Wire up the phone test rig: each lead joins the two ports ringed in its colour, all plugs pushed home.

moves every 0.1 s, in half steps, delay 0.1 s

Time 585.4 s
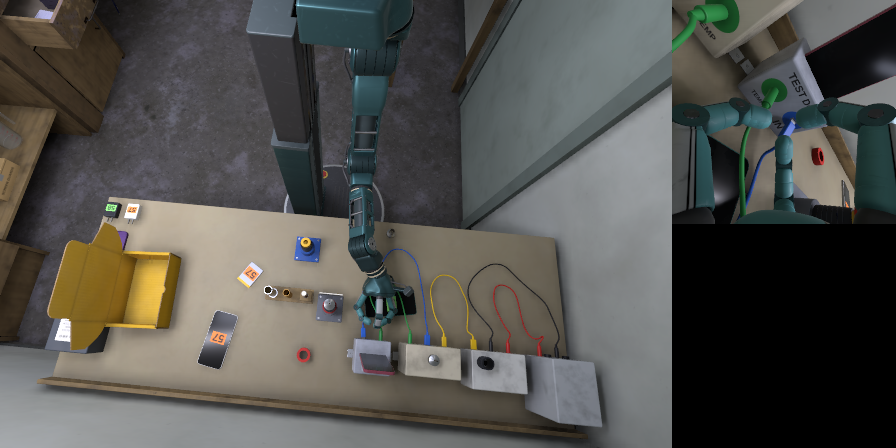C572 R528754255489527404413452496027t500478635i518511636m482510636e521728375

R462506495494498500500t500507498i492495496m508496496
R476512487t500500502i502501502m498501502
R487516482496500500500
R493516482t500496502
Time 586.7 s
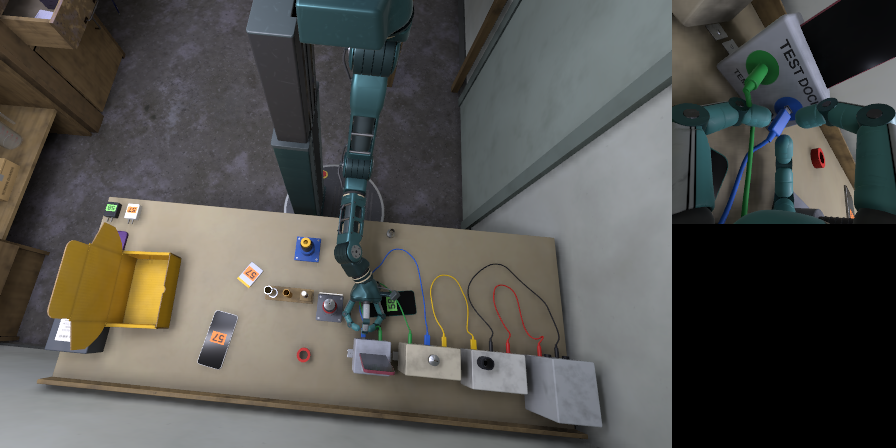C572 R520757251492523403412452496027t500477637i518511636m482510636e518727371

R503490516504498500500
R500480514506492500500t500501500
R498474512510490500500
R498478508510490500500t500501499
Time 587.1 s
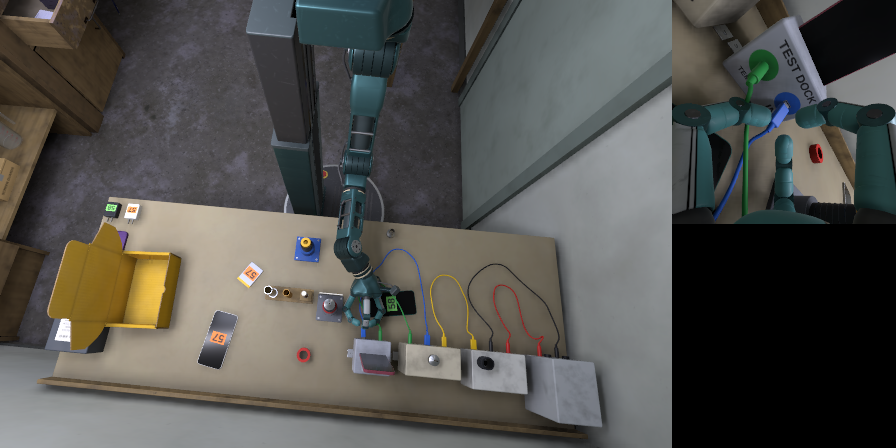C572 R520755255494525403413452493027t500478638i518511636m482510636e518728374

R498484504508494500500
R500492502
hold
hold
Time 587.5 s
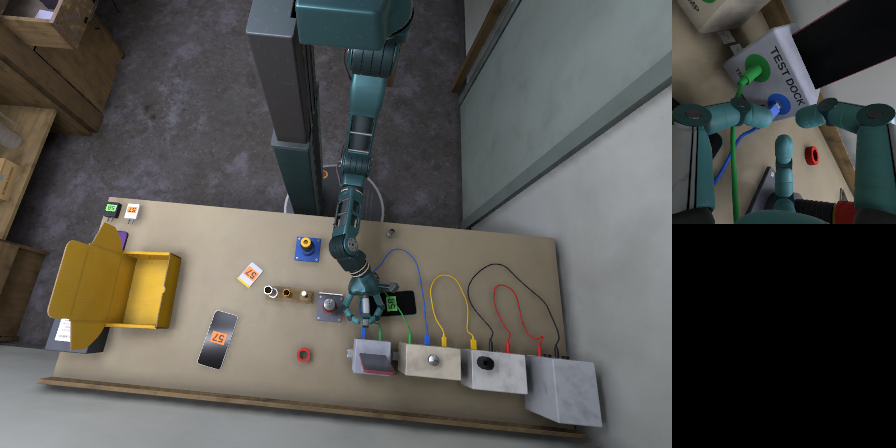C572 R520752256498531405413452486026t500479637i518511636m482510636e517727373

hold
R510490498
R522480491
R532472487496502500500
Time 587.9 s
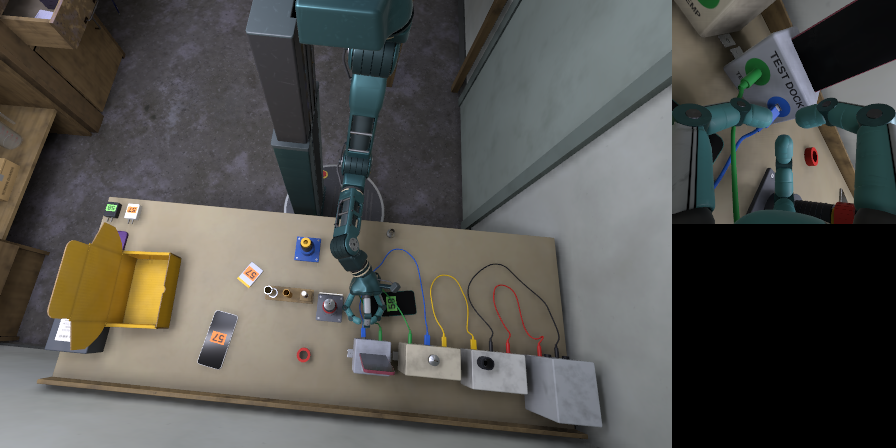C572 R522750255498531405413452486026t500479637i518511636m482510636e517727373

R538470487494504500500
R542468487490506500500
R543468485488508500500
R544470487488508500500
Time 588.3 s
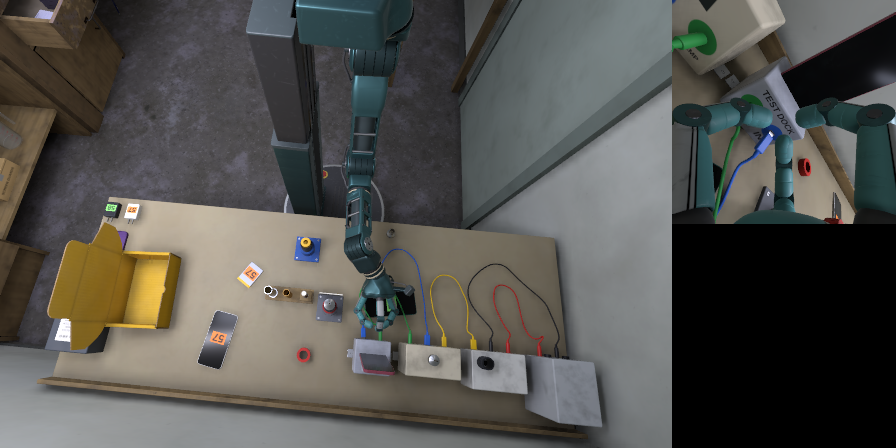C572 R530744252495525403413452492026t500479637i518511636m482510636e520727372

R540470487488508500500
R532476489490508500500
R522484493
R512492498498502500500
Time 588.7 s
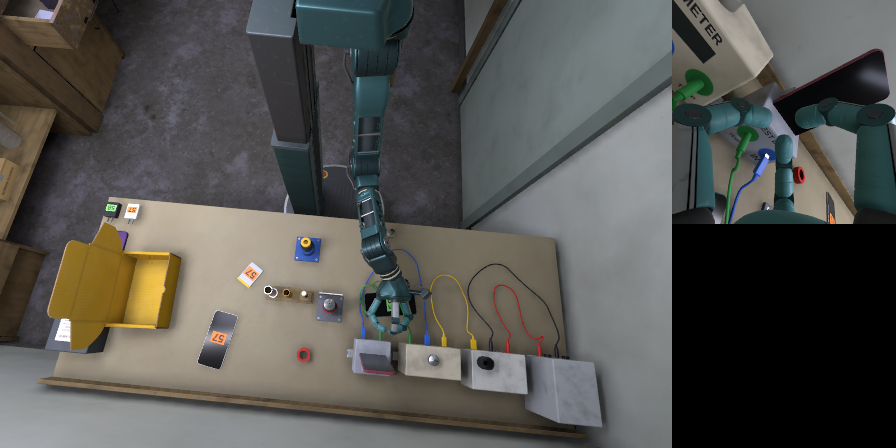C572 R537738250489518402413451501026t500479637i518511636m482510636e524727372

hold
R500500500
hold
R498502500
R488506500500496500500t500502499i497498499m503498499
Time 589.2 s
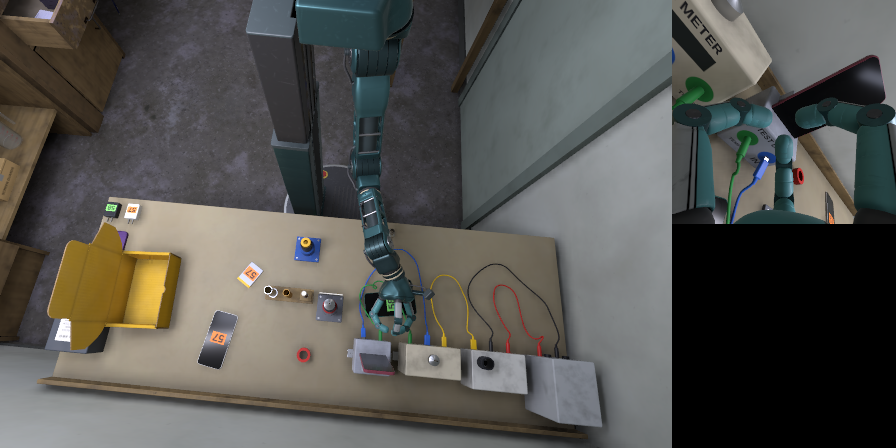C572 R538737250489518402413451501026t500479637i518511636m482510636e524727372

R476512501502494500500t500501500i499499500m501500500
R460520501504490500500t500502499i498499499m502499499
R448526502506488500500t500500501i501500500m499500500
R446530500506486500500t500500501
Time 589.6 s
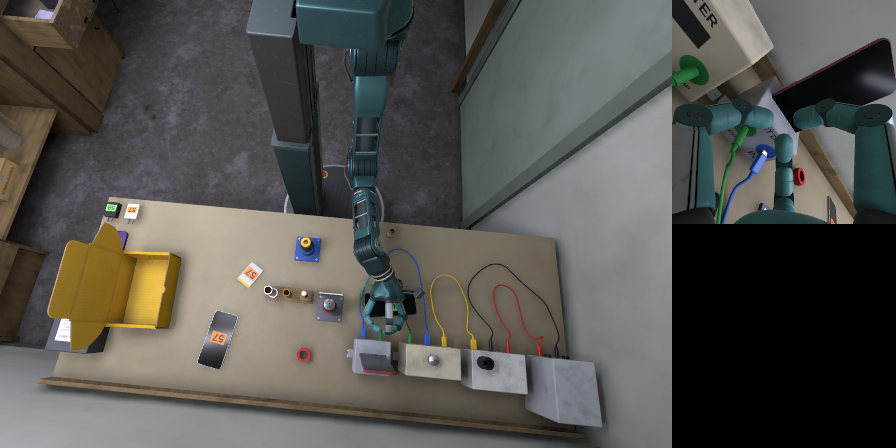C572 R532741250494520402413451496022t500480636i517510636m484509636e522727371

R450530500504488500500t500499500i501500501m499501501
R456530502
R466530501
R476528501
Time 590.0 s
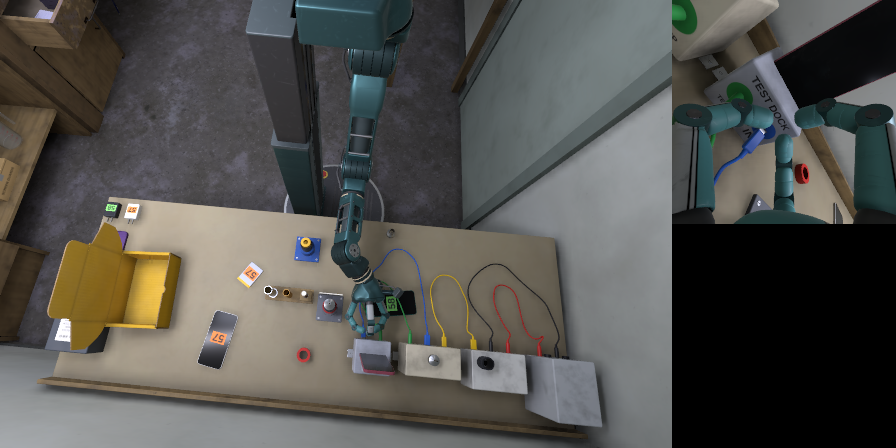C572 R522747250501522402413451488024t500479636i518510636m483510636e517726369

R486528500
R494528502502500500500t500501500
R498524502
R500516500
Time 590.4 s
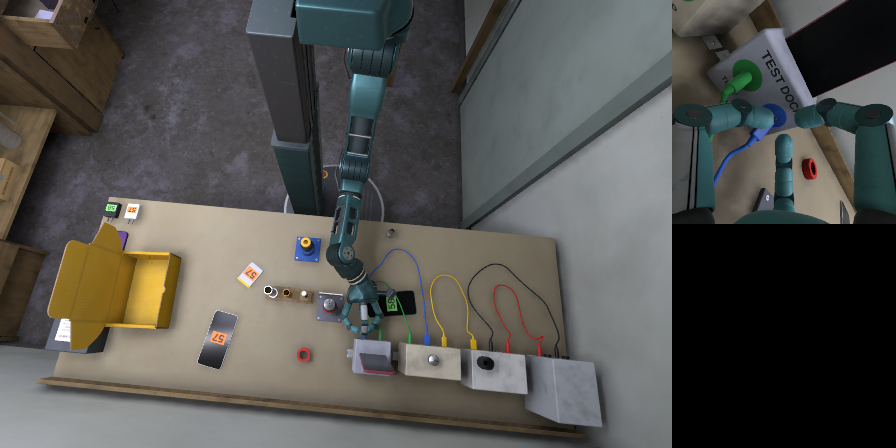C572 R519753250501523403413452488024t500480636i518510637m483510637e516725369

hold
Rt500499501
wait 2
R504506500500502500500
R506510500500506500500t500499500
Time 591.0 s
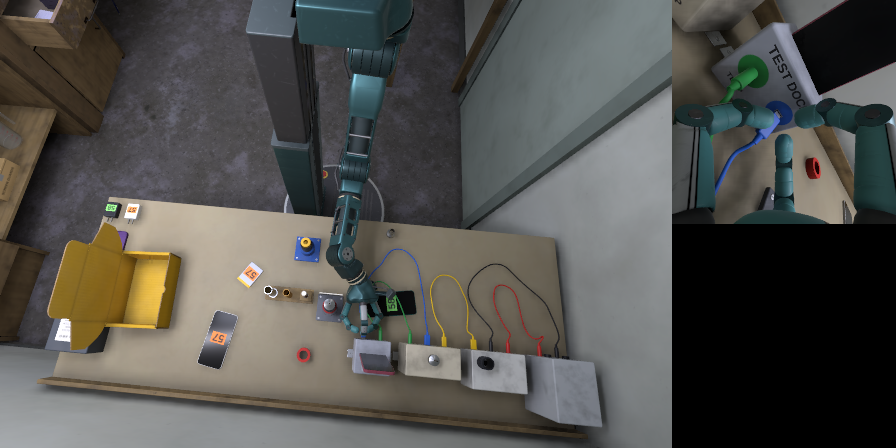C572 R519754250501523403413452488024t500480637i518510637m483510637e516725368

R504514500
R502514502
R502510502
R502506500
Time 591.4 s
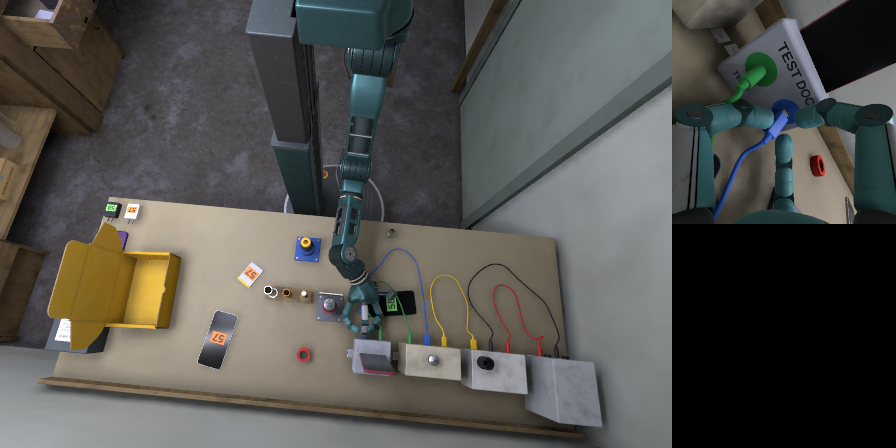C572 R520757250498523403413452490024t500480636i518510637m483510637e516726369

hold
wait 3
Rt500502500i497499500m502499500
Rt500505500i496497500m504497500
Ri496497500
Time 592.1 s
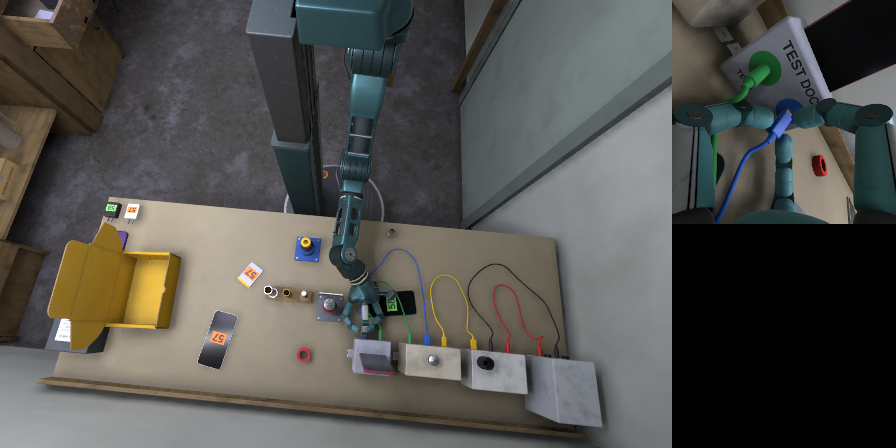C572 R520758250498523403413452490023t500480636i517510637m483510637e517726369

Rt500504500i495497500m505497500
Rt500499500i495497500m502499500
Rt500500499i499500499
R500500498t500504498i496498497m506497496
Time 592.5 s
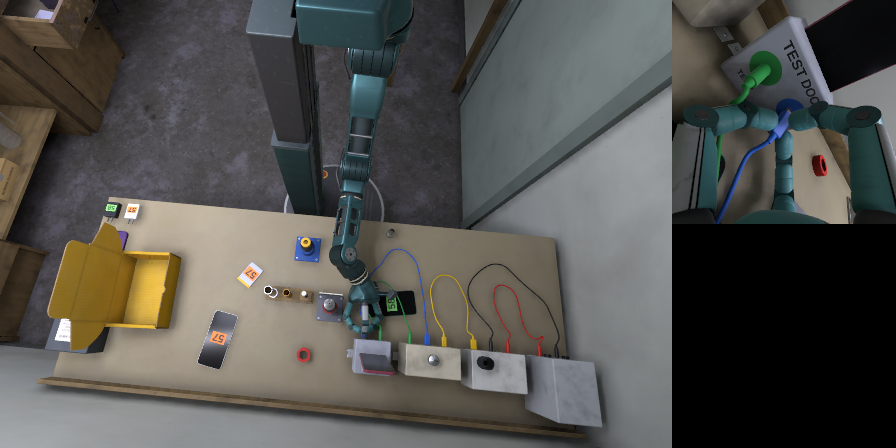C572 R520758250498523403413452490013t500484637i511507637m487508637e517726369

Rt500507496i493496494m509495493
Rt500509495i491495493m512493491
Rt500507496i495497496m510494493
Rt500505498i501501502m507496496
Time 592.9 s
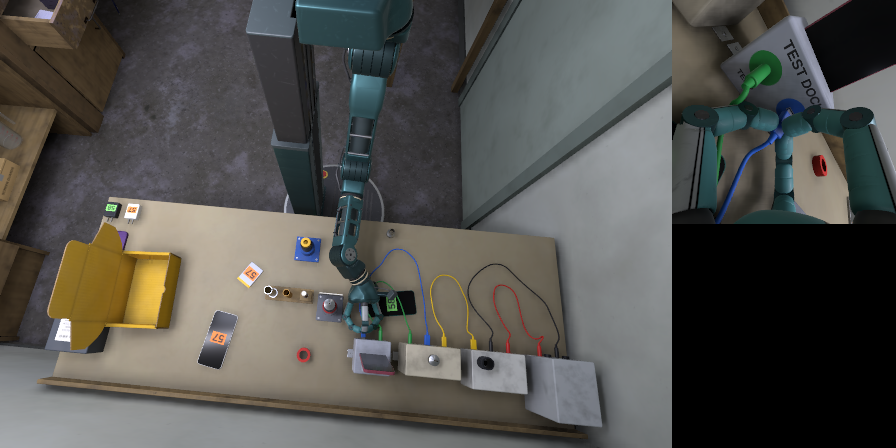C572 R520758250498523403413452490007t500485636i505503631m487508637e517726369

Rt500506497i501500502m509495495
Ri500500501m509495494
Rt500505498i501501501m507496496
R500498500504500500500t500506497i499500500m509495495
R500496500510502500500t500507496i498499499m510494494
